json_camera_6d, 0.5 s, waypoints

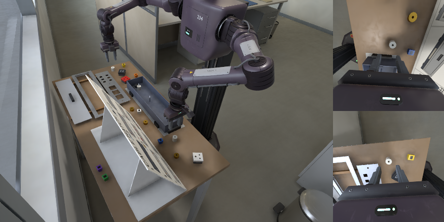R -375 -354 1418, -6 72 69, 84 -34 43, 42. L 40 71 1024, -6 72 69, -83 35 -43, 42. Base. Camera 830, 6 -73 -69
{"right": {"position": [-0.375, -0.354, 1.418], "rotation": [-0.547, -0.601, 0.583, 0.835, -0.343, 0.429], "gripper": 0.042}, "left": {"position": [0.040, 0.071, 1.024], "rotation": [0.553, 0.598, -0.581, -0.831, 0.346, -0.435], "gripper": 0.042}, "base": [0.000, 0.000, 0.000]}

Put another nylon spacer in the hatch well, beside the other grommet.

{"right": {"position": [-0.375, -0.354, 1.418], "rotation": [-0.547, -0.601, 0.583, 0.835, -0.344, 0.429], "gripper": 0.042}, "left": {"position": [0.045, 0.114, 1.021], "rotation": [0.553, 0.597, -0.582, -0.831, 0.344, -0.437], "gripper": 0.042}, "base": [0.000, 0.000, 0.000]}
